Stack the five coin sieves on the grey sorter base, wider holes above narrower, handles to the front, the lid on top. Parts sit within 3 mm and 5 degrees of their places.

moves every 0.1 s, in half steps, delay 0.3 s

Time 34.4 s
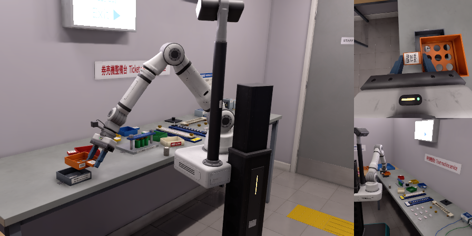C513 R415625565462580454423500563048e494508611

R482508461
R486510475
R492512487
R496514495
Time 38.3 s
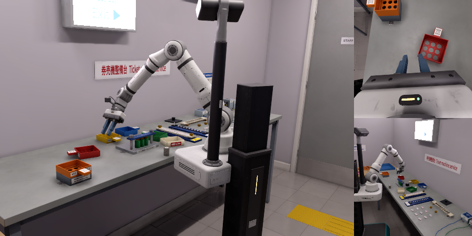C513 R415612648466578448417501556028e499505654

R521508613499506502500
R523508612
R523508612500506500500
R525510614499506502500
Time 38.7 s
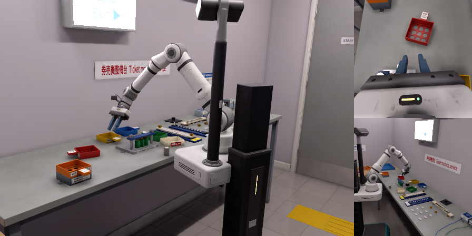C513 R418614672464577448419501559028e500509667

R529512612499506502500
R530512610499506502500
R530514610502508501500
R533516610502508501500
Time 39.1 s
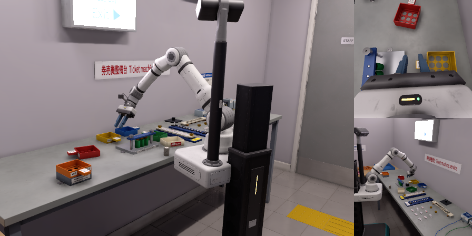C513 R423616696461576449421502562028e502515679

R536518609499508502500
R537522608499508502500
R536526599502508501500
R532524587502508501500
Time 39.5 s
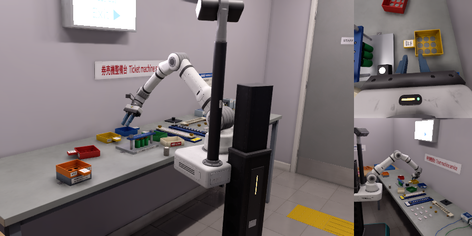C513 R428619717458576450424501565028e505523692

R526520565
R519516544500504500500
R510510523
R502502507
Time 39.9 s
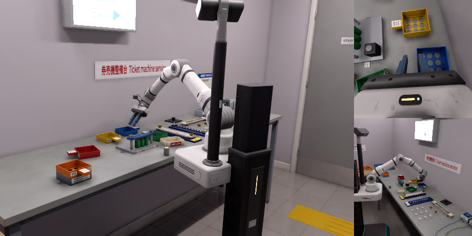C513 R435624738455576453428500569028e508532702

hold
hold
hold
hold
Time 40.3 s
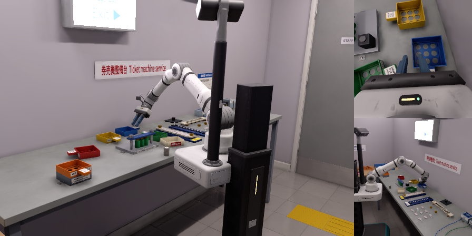C513 R436625741454576453429500570028e508534704

hold
R501498498
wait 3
R496508495
R490518490
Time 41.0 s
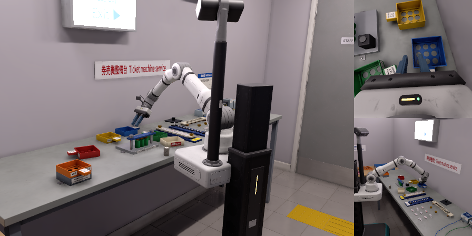C513 R436625741454576453429500570028e508534703

R486530485
R485536484501500498500
R486536482
R486532485500500500485
R490524490
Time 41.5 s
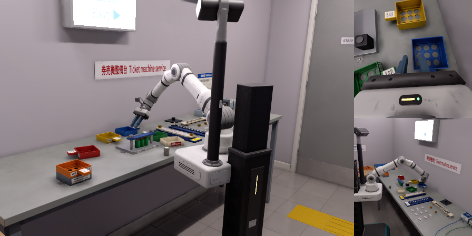C513 R434630739454576453429501570028e506536703

R494516495
R497506498
hold
hold
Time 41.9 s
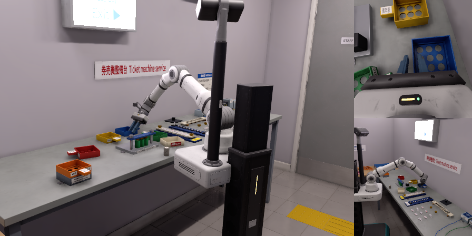C513 R432636736455576453429501570013e504539704

R500498500500500500487
hold
hold
hold
hold
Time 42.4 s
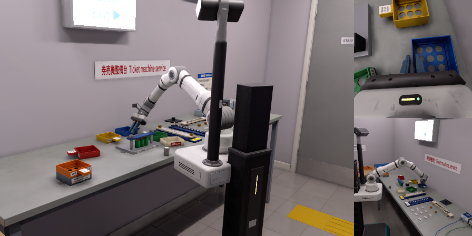C513 R432636736455576453429501570004e504539703

hold
R501482498
R500462497
R493438492502508501500
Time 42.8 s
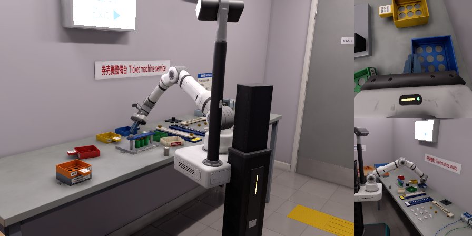C513 R432636736455576453429501570002e504539703

R484428481502520501500
R465428454500530500500
R448438426500536500500
R438456406500536500500
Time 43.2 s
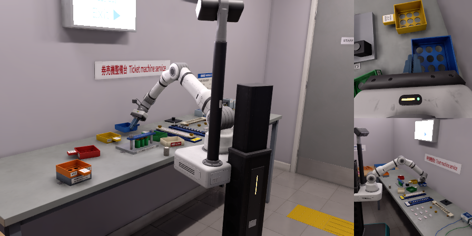C513 R429624733450576458436500577002e506530699

R438470399500534500500
R439480397498532499500
R441486396498530499500
R443490392500528500500
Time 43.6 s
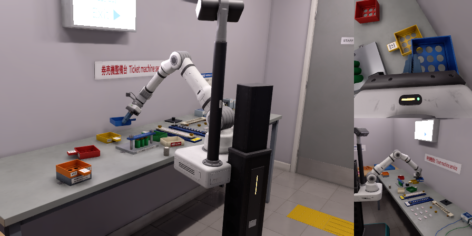C513 R417615713441576472458500591002e505515683

R446492392500528500500
R450492390500528500500
R454492388500526500500
R458494386500526500500
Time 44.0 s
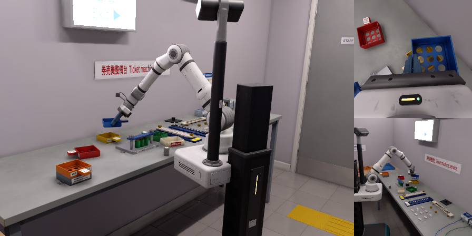C513 R407614693438576483475501597002e502508667

R461496386500526500500
R465496384500526500500
R469496384500526500500
R475498394500526500500
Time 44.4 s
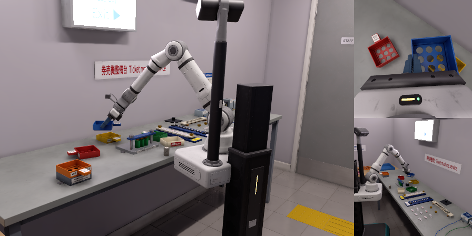C513 R398613667436576498497501600002e500504651

R480500403500522500500
R485498404499522502500
R487498393499524502500
R489500382500526500500
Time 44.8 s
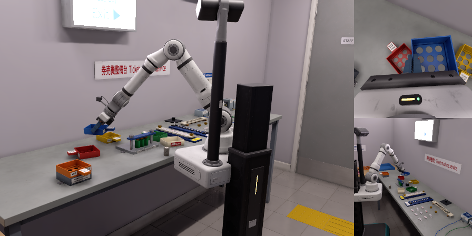C513 R394612645436576509515501599002e497503637

R491502378500526500500
R497502380502526501500
R503502380502526501500
R505504379500526500500
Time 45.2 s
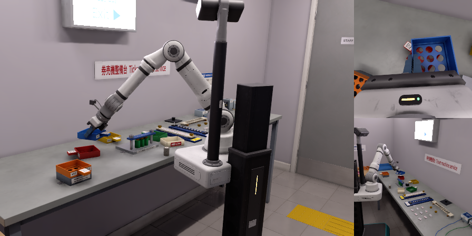C513 R392613623438576520532501595002e495505622

R508508379500526500500
R512510384499526502500
R516514392500524500500
R516514409500518500500
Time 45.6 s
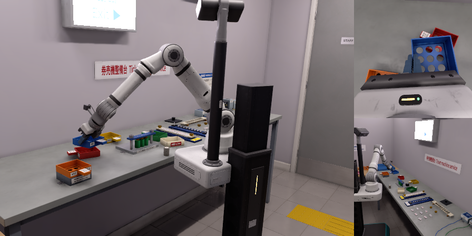C513 R394613598443576532549501587002e493511606

R512512434500512500500
R507506460500508500500
R503502482
hold
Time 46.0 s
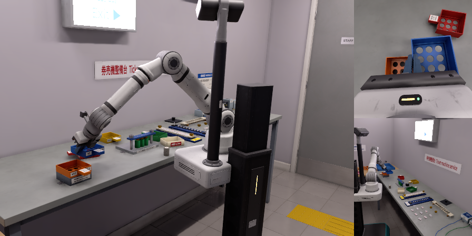C513 R397616578448575540562501579002e492518594

hold
hold
hold
hold
R500500503
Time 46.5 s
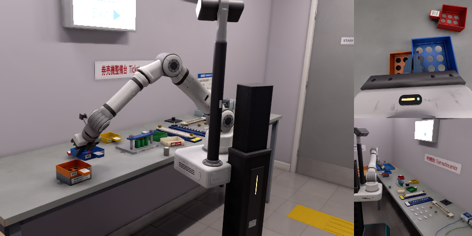C513 R397617577448575541562501578002e492519592

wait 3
R488498479
R475500454501502498500
R463506430501502496500
R458512423
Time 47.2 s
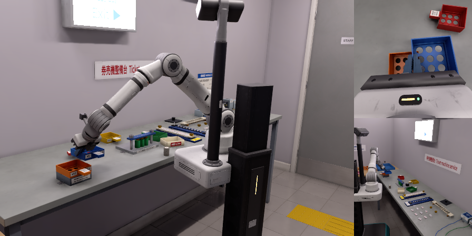C513 R397616576448575540562501578002e491519592

R465514436501500498500
R476514455
R487512478
R494512491
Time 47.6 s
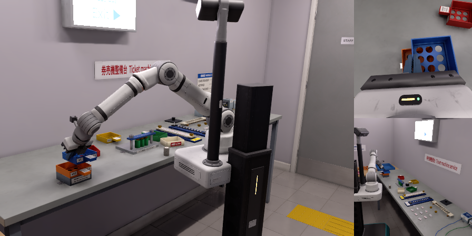C513 R389619561451576542563499577002e486532583

R498512499
R500510500
R500508500
hold
